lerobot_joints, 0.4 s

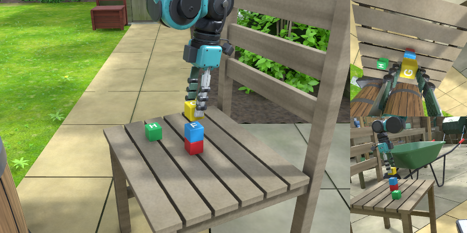R joints -78 62 147 1 99 8, 349 618 568, -6 -14 -99, 94 -35 0, 39. Camera 860 65 920, -65 61 -45, 69 72 -2
{"j1.pos": -77.6, "j2.pos": 61.6, "j3.pos": 146.6, "j4.pos": 1.4, "j5.pos": 98.6, "j6.pos": 8.1, "grip.pos": 33}

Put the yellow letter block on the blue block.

{"j1.pos": -77.6, "j2.pos": 62.3, "j3.pos": 146.9, "j4.pos": 1.4, "j5.pos": 98.6, "j6.pos": 8.1, "grip.pos": 25}
